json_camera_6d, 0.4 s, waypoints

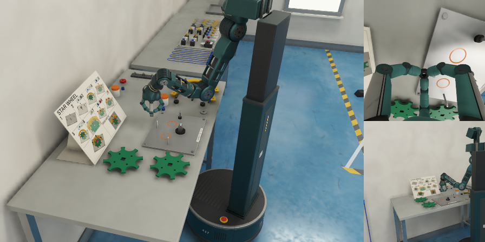R -154 -39 1794, -3 83 56, 87 29 -39, 15, tips 0 -17 135, 13 8 135, -13 7 135. Base. Camera 1053, 2 -83 -56
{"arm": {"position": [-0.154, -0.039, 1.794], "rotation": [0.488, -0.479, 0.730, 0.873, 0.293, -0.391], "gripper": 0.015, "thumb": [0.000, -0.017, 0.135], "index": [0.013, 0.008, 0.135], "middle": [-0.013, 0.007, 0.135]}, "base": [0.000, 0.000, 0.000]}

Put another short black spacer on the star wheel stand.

{"arm": {"position": [-0.156, -0.040, 1.799], "rotation": [0.488, -0.477, 0.731, 0.873, 0.289, -0.393], "gripper": 0.000, "thumb": [0.000, -0.012, 0.133], "index": [0.006, 0.003, 0.131], "middle": [-0.006, 0.003, 0.131]}, "base": [-0.031, -0.001, 0.051]}
